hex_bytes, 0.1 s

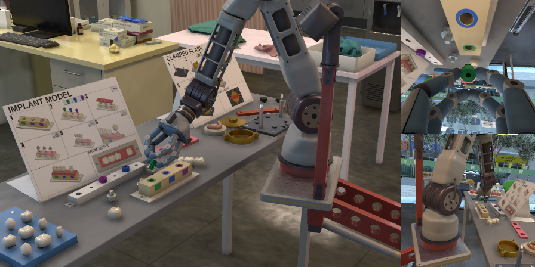R -137 711 1586, -55 59 -59, 77 8 -64, 19, tips 18 -17 147, 18 18 147, -18 6 143, -18 -7 143. Base. Camera 826, 0 37 93, 100 0 0

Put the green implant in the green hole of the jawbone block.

8068267FD7AA7D05F7F8D800800800800800800800800800800800800800800800
